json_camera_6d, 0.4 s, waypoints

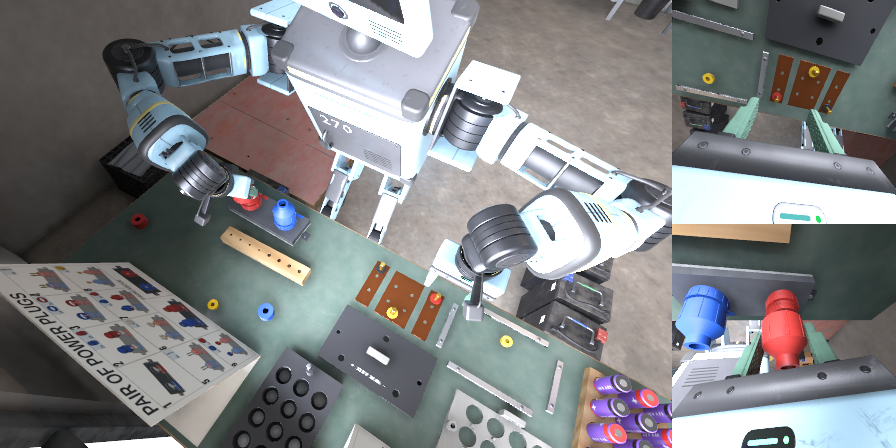R -239 -86 804, 8 2 100, -98 -18 8, 55. L 218 127 614, -4 52 85, -86 -45 24, 68. Base. Camera 754, 3 -53 -85
{"right": {"position": [-0.239, -0.086, 0.804], "rotation": [-0.184, 0.983, -0.009, -0.980, -0.183, 0.082], "gripper": 0.055}, "left": {"position": [0.218, 0.127, 0.614], "rotation": [-0.507, 0.724, -0.468, -0.861, -0.450, 0.238], "gripper": 0.068}, "base": [0.000, 0.000, 0.000]}

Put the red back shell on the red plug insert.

{"right": {"position": [-0.237, -0.091, 0.808], "rotation": [-0.188, 0.982, -0.005, -0.979, -0.187, 0.082], "gripper": 0.045}, "left": {"position": [0.218, 0.127, 0.614], "rotation": [-0.504, 0.724, -0.471, -0.863, -0.448, 0.236], "gripper": 0.068}, "base": [0.000, 0.000, 0.000]}
